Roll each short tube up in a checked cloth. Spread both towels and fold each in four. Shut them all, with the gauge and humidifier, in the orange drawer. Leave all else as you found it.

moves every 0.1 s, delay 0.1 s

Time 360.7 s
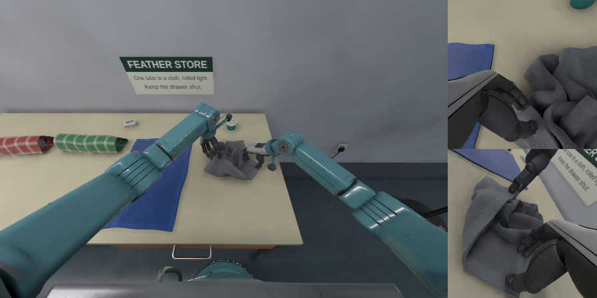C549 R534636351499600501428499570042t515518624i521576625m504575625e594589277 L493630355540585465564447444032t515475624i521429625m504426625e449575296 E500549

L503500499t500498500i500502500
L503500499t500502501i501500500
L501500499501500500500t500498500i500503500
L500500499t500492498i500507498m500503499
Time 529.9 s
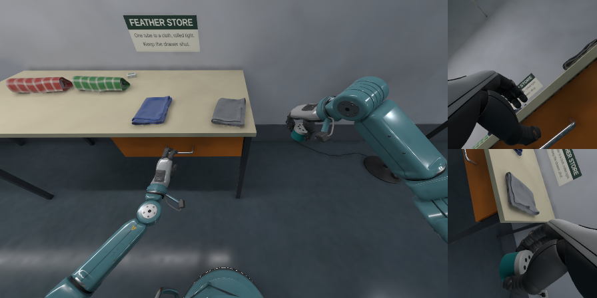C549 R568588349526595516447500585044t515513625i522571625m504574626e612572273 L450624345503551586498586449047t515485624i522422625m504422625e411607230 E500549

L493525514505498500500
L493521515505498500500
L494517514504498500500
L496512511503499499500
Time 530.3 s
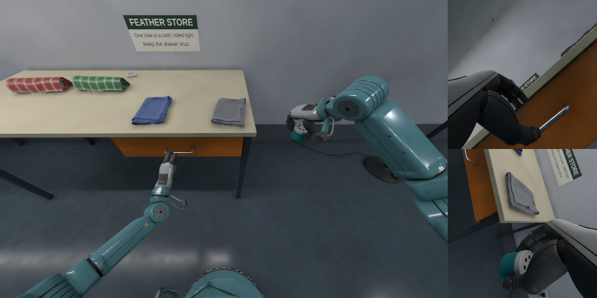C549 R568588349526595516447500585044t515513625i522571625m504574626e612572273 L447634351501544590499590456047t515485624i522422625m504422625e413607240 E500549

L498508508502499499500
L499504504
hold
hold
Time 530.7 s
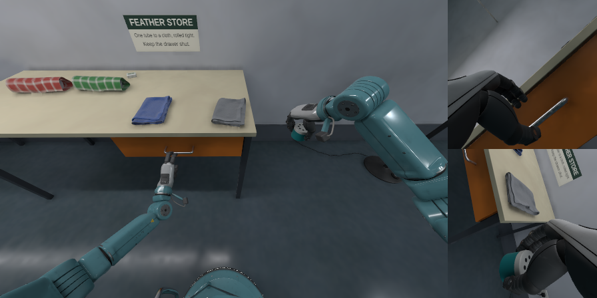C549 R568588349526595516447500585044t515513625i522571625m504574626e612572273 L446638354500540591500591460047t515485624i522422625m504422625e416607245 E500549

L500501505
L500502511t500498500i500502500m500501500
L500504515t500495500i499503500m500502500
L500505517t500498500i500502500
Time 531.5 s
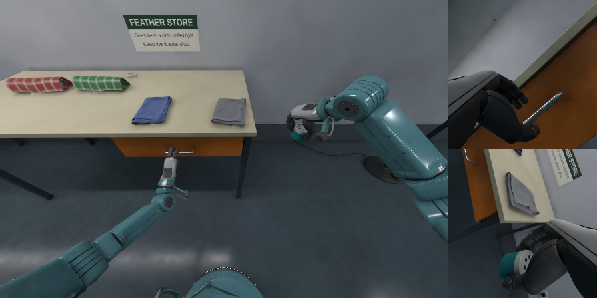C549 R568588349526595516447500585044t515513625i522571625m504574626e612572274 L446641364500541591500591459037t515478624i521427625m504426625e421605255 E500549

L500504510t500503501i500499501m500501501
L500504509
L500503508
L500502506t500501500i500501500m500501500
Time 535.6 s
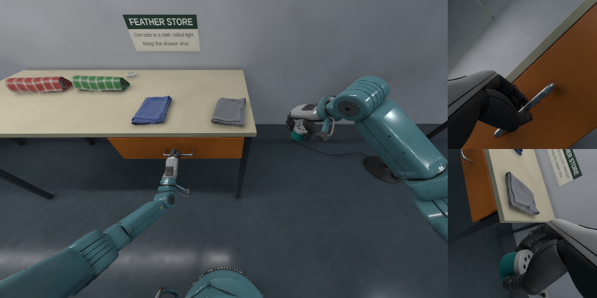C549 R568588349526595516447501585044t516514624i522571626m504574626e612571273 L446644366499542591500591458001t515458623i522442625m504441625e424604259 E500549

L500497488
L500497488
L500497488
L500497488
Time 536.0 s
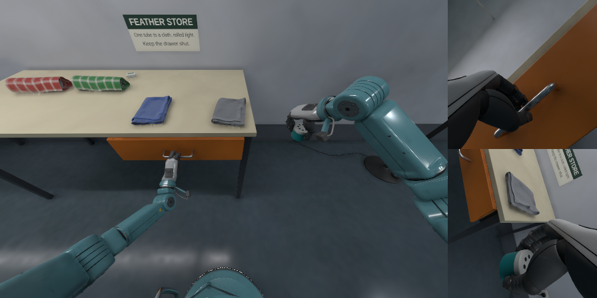C549 R568588349526595516447501585044t516514624i522571626m504574626e612571273 L446644364499541591500591459001t515458623i522442625m504441625e423605256 E500549

Rt499517498i499491498m500491497 L500497488
L500497488
L500497487
L500497488
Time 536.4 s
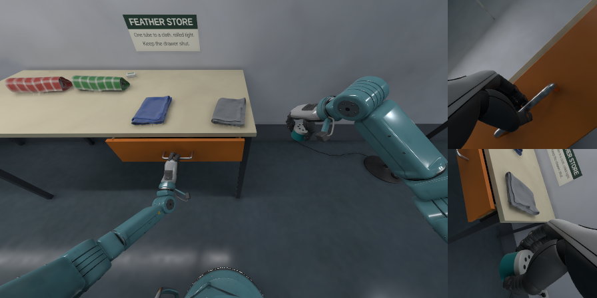C549 R568588349526595516447501585044t515513624i522571626m504574626e612571273 L446644361499541591500591459001t515458623i522442625m504441625e422606254 E500549

hold
L500497493
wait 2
L500497493
L500497490
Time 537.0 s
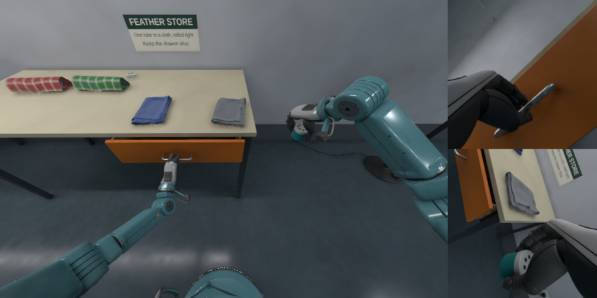C549 R568588349526595516447501585044t515513624i522571625m504574625e612571273 L446644360499541591500591459001t515458623i522442625m504441625e421606253 E500549

L500497487
L500497484
L500497482
L500497479
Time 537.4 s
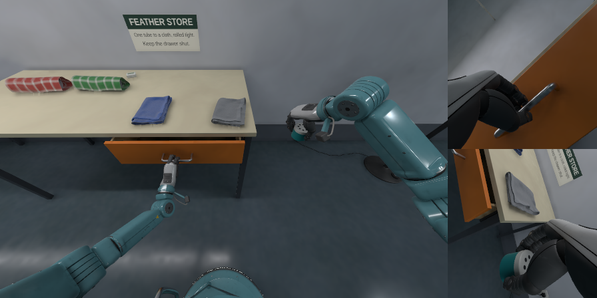C549 R568588349526595516447501585044t515513624i522571625m504574625e612571273 L446644357499541591500591459001t515458623i522442625m504441625e420606250 E500549

L500497477
L500497476
L500497477
L500497477
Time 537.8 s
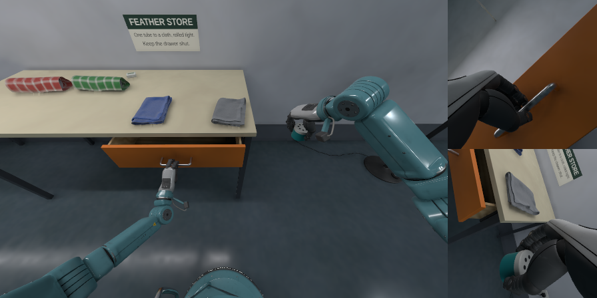C549 R568588349526595516447501585044t515513624i522571625m504574625e612571273 L446644351499542591500591458001t515458623i522442625m504441625e417607245 E500549

L500497476
L500497476
L500497476
L500497477
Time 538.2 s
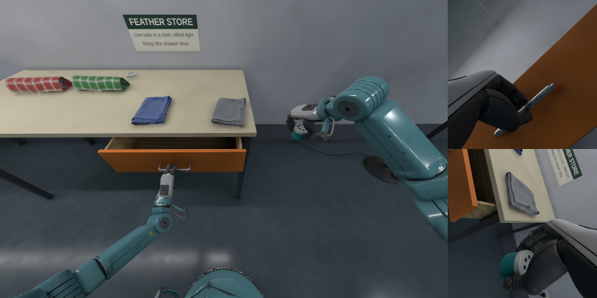C549 R568588349526595516447501585044t515513624i522571625m504574625e612571273 L446644344499541591500591458001t515458623i522442625m504441625e414607239 E500549

L500497477
L500497476
L500497476
L500497476
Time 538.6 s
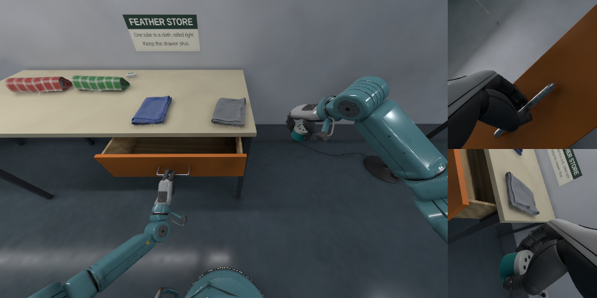C549 R568588349526595516447501585044t515513624i522571625m504574625e612571273 L446644337499541591500591459001t515458623i522442625m504441625e412607234 E500549

L500497477
L500497476
L500497476
L500497476
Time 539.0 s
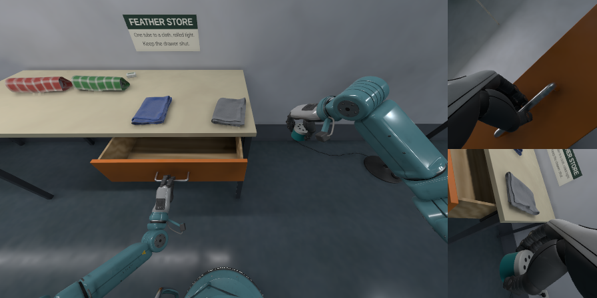C549 R568588349526595516447501585044t515513624i522571625m504574625e612571273 L446644330499541591500591459001t515458623i522442625m504441625e410606229 E500549

L500497476
L500497476
L500497476
L500497476
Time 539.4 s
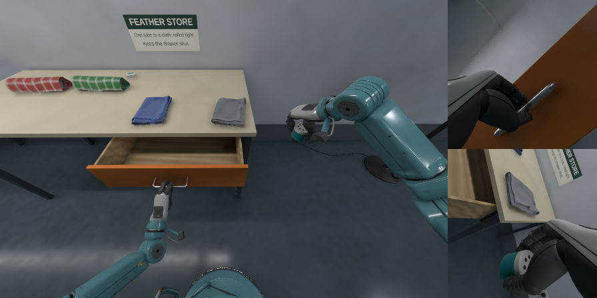C549 R568588349526595516447501585044t515513624i522571625m504574625e612571273 L446644323499541591500591459001t515458623i522442625m504441625e408605224 E500549

L500497476
Rt501518498m501492498 L500497476
L500497477
L500497478
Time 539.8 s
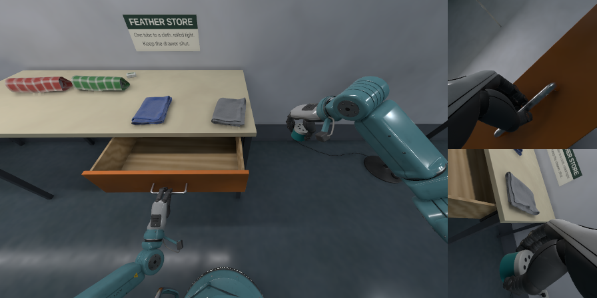C549 R568588349526595516447501585044t515513624i522571625m504574625e612571273 L446644316499541591500591459001t515458623i522442625m504441625e407604220 E500549

L500497480
L500497483
L500497486
L500497489
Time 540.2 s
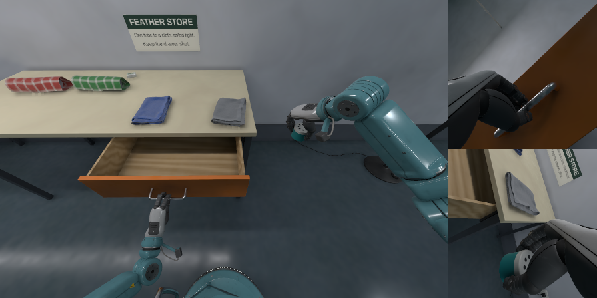C549 R568588349526595516447501585044t515513625i522571626m504574626e612571273 L446644311499541591500591459001t515458623i522442625m504441625e405603217 E500549

hold
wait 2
L500497491
L500497489
L500497487
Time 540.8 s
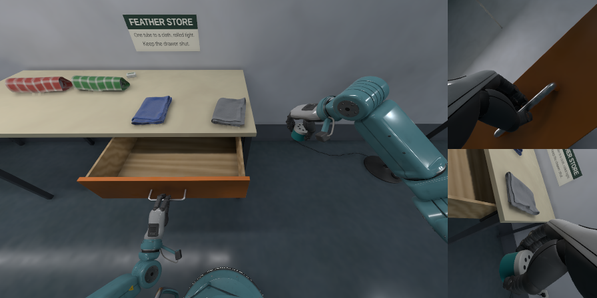C549 R568588349526595516447501585044t515513625i522571626m504574626e612571273 L446644310499541591500591459001t515458623i522442625m504441625e405603216 E500549

L500497487
L500497486
L500497486
Rt502517498m500492498 L500497487
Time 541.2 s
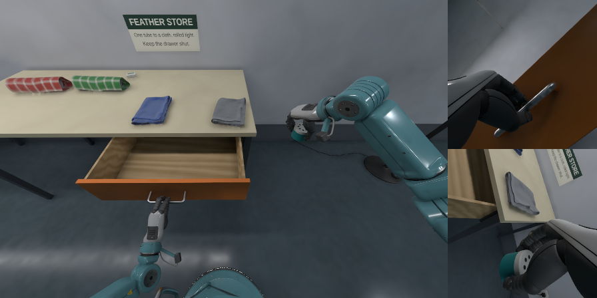C549 R568588349526595516447501585044t515513625i522571626m504574626e612571273 L446644307499541591500591459001t515458623i522442625m504441625e405602215 E500549

L500497487
L500497487
L500497486
L500497486
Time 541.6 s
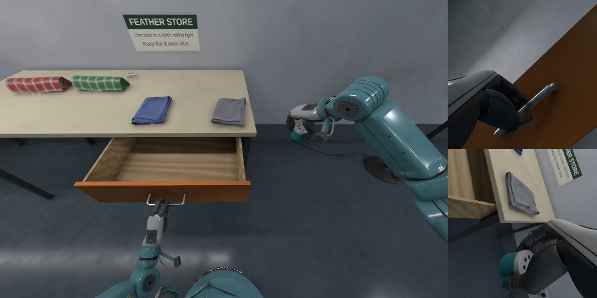C549 R568588349526595516447501585044t516513625i522571626m504574626e612571273 L446644305499541591500591459001t515458623i522442625m504441625e404602213 E500549

L500497486
L500497487
L500497487
L500497487
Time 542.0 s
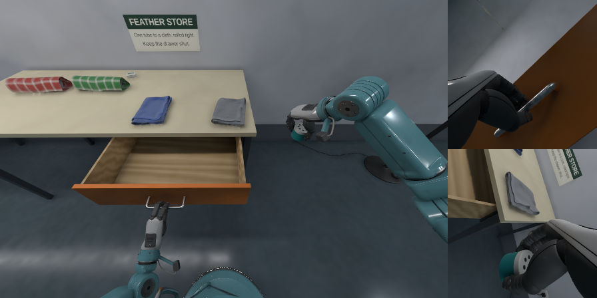C549 R568588349526595516447501585044t516513625i522571626m504574626e612571273 L446644302499541591500591459001t515458623i522442625m504441625e404601212 E500549

L500497486
L500497486
L500497486
L500497487
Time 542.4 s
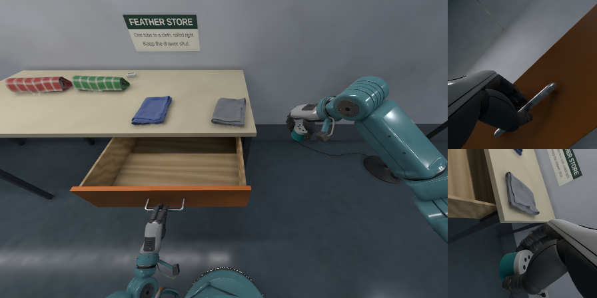C549 R568588349526595516447501585044t516513625i522571626m504574626e612571273 L446644300499541591500591459001t515458623i522442625m504441625e404600211 E500549

Rt500518497 L500497487
L500497486
L500497486
L500497486
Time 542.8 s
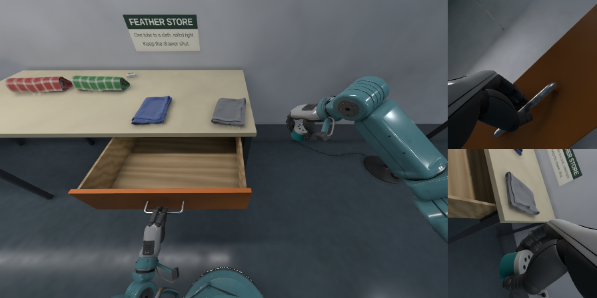C549 R568588349526595516447501585044t516513624i522571626m504574626e612571273 L446644297499541591500591459001t515458623i522442625m504441625e403600209 E500549

L500497487
L500497487
L500497486
L500497486
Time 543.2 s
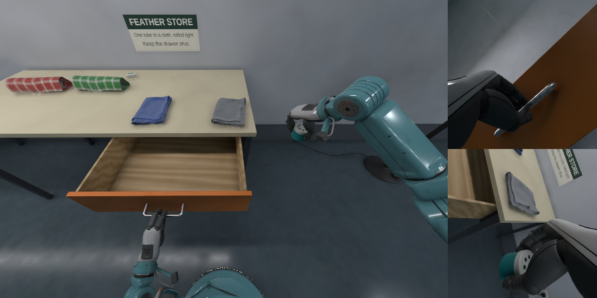C549 R568588349526595516447501585044t516513624i522571626m504574626e612571273 L446644295499541591500591459001t515458623i522442625m504441625e403599208 E500549

L500497486
L500497487
L500497487
L500497487
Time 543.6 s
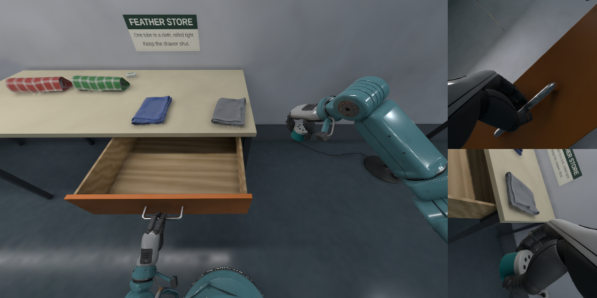C549 R568588349526595516447501585044t516513624i522571626m504574626e612571273 L446644292499541591500591459001t515458623i522442625m504441625e403599207 E500549

L500497486
Rt500517498 L500497486
L500497486
L500497486
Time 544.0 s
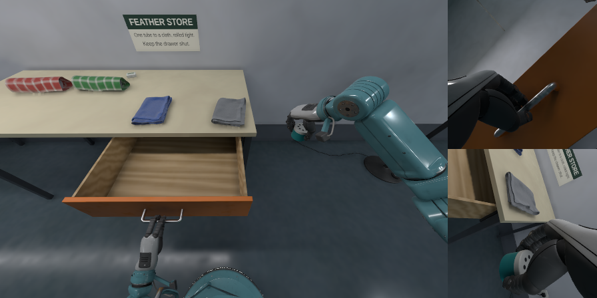C549 R568588349526595516447501585044t516513624i522571626m504574626e612571273 L446644290499541591500591459001t515458623i522442625m504441625e402598206 E500549

L500497486
L500497487
L500497487
L500497486
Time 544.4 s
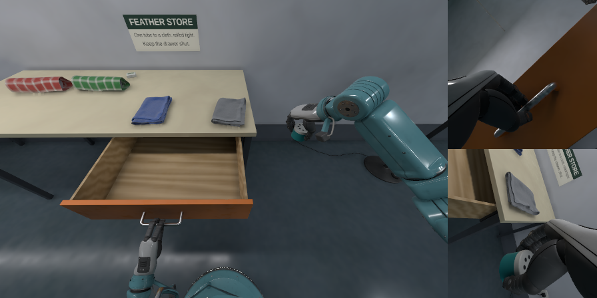C549 R568588349526595516447501585044t515513625i522571626m504574626e612571273 L446644287499541591500591459001t515458623i522442625m504441625e402598205 E500549

L500497486
L500497486
L500497486
L500497486
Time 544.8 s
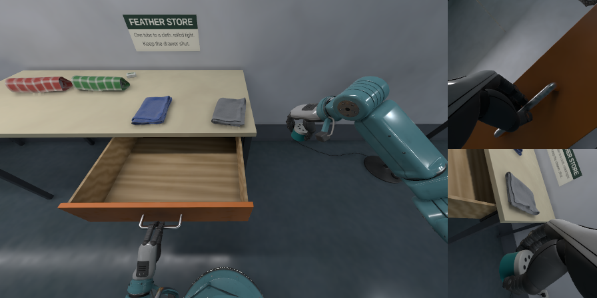C549 R568588349526595516447501585044t515513625i522571626m504574626e612571273 L446644285499541591500591459001t515458623i522442625m504441625e402597204 E500549

L500497486
L500497486
L500497486
L500497487
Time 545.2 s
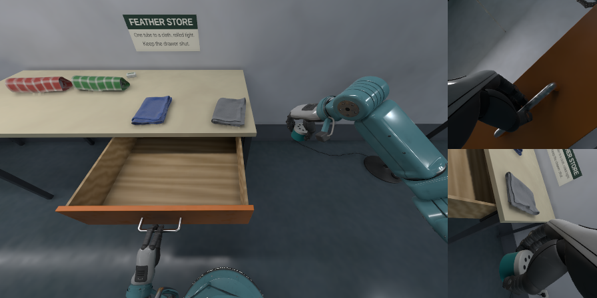C549 R568588349526595516447501585044t515513625i522571626m504574626e612571273 L446644282499541591500591459001t515458623i522442625m504441625e402596203 E500549

L500497487
L500497486
L500497486
L500497486
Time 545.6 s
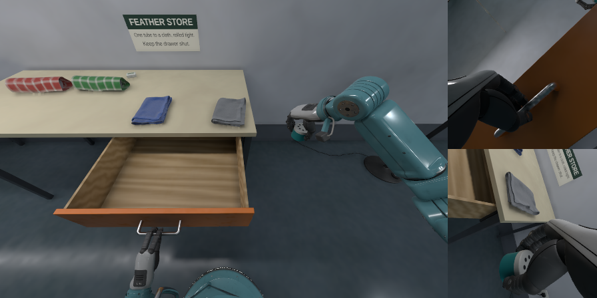C549 R568588349526595516447501585044t515513625i522571626m504574626e612571273 L446644280499541591500591459001t515458623i522442625m504441625e402596202 E500549

L500497486
L500497486
L500497486
L500497486
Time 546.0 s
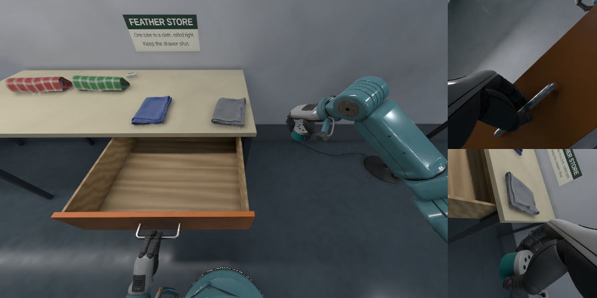C549 R568588349526595516447501585044t515513625i522571626m504574626e612571273 L446644277499541591500591459001t515458623i522442625m504441625e402595201 E500549

L500497486
L500497486
L500497486
L500497486
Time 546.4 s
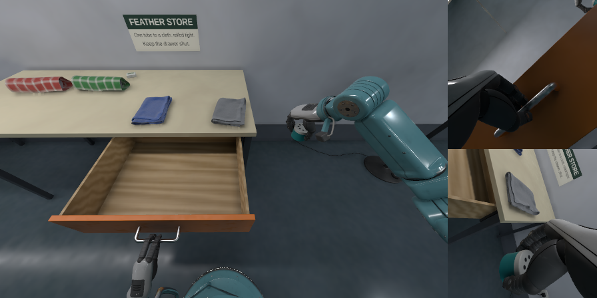C549 R568588349526595516447501585044t515513625i522571626m504574626e612571273 L446644275499541591500591459001t515458623i522442625m504441625e402595199 E500549

hold
hold
hold
L500500499
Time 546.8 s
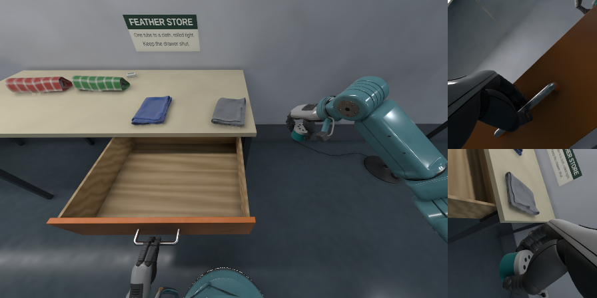C549 R568588349526595516447501585044t515513625i522571626m504574626e612571273 L446644273499541591500591459001t515458623i522442625m504441625e402595199 E500549

hold
Lt504474487i498520491
hold
L500500500
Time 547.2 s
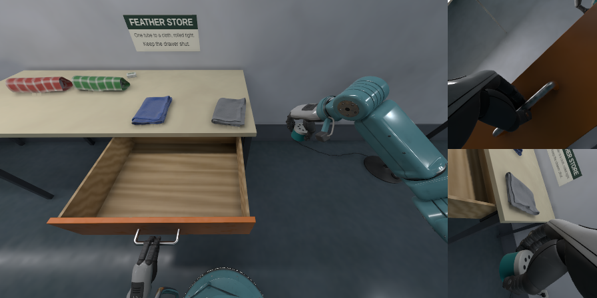C549 R568588349526595516447500585044t515513625i522571626m504574626e612571273 L446645274499541591500591459000t515455622i518443625m504443624e402595199 E500549

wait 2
L500498497i503518492
Rt499518497 Lt504478487i503517492
L500500500
hold
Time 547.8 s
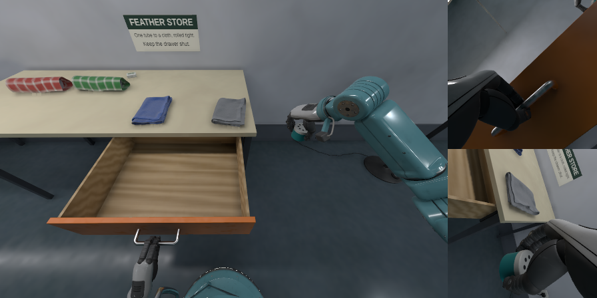C549 R568588349526595516447500585044t515513624i522571626m504574626e612572273 L446645275499541591500591459000t515454622i518444624m504445623e402595200 E500549

Rt500517498 Lt503480488i502516493
Lt503481488
L501498498t503481489i500515493
L501496494t502487494i497511495m500501500
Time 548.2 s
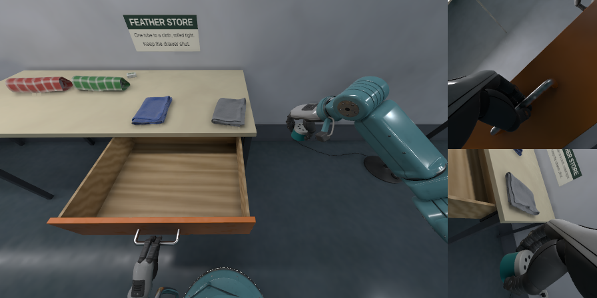C549 R568588349526595516447500585044t514513624i522571625m504574626e612572273 L446646275499541591500591459000t516452620i523445624m504447622e402596200 E500549

L501492489t501492497i498508497m500500501
Rt501518497 L501492488t500496498i500504499
Lt500498498i501500500m500501499
Lt500497498i501500500m500501498
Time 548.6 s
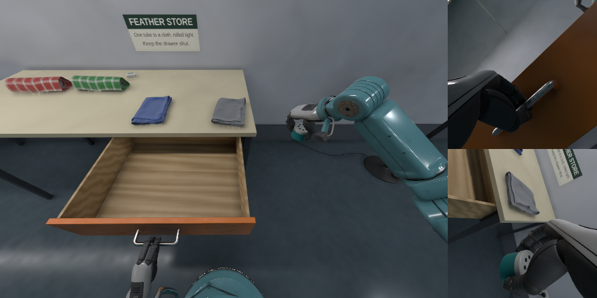C549 R568588349526595516447501585044t514513624i522571625m504574626e612571273 L446645274499541591500591459000t516456622i522444625m504445624e402595199 E500549

Rt502517498 Lt500495497i501502499m500503497
Lt501494498m500503497
Lt501494498i500502499
L501497494t500503499i500495499m500497498
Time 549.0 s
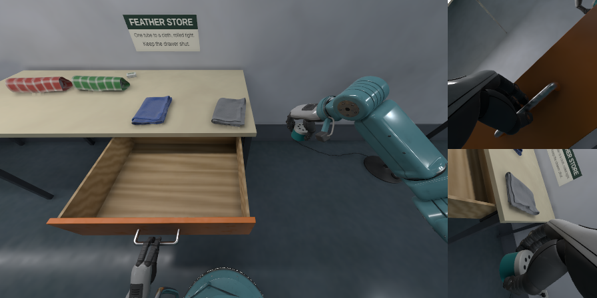C549 R568588349526595516447500585044t515513624i522571626m504574626e612571273 L446644273499541591500591459003t515460622i524441625m504441625e402595199 E500549

L501497494t500503500i499497499m501499498
L500498494501500499500t500509500i499494499m501495499
L500499495t500509501i498495500m501495500
L500499496t500513502i498491501m500489501
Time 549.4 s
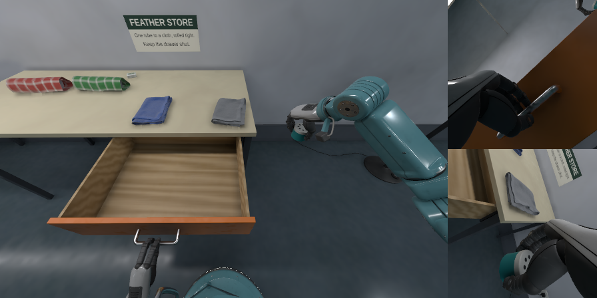C549 R568588349526595516447500585044t515513624i522571626m504574626e612572274 L446643272499541591500591459012t515464622i523436624m504437624e401594199 E500549

L500498496t500506501i498497501m500495501
L500497496t500507501i499496501m499495501
L500497495t500503500i500499500m499500501
L500496493t500505501i500497500m500497501
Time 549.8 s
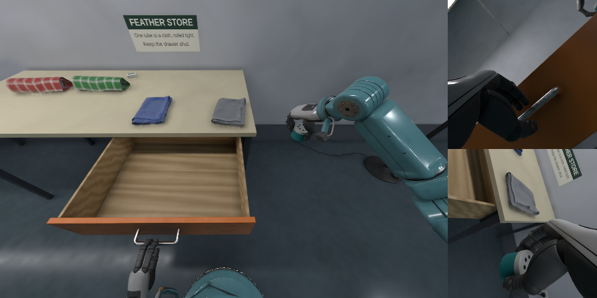C549 R568588349526595516447500585044t515513624i522571626m504574626e612572274 L446643270499540592501592460031t515475624i521430625m504429625e401593198 E500549

L500495492t500502500i500499500m500500501
L500494491t500504500i500497500m500497500
L500493490
L500495492
